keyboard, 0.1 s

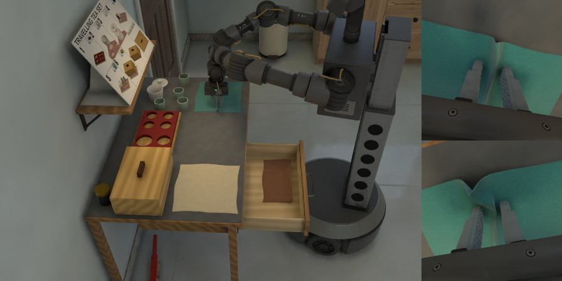R -32 1310 1822, 0 100 0, 100 0 -9, 24. L -47 1310 1662, 0 100 0, -100 0 10, 26. Base. Camera 2083, -4 68 73, 100 6 0

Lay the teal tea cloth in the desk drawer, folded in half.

R> x2 L> x3
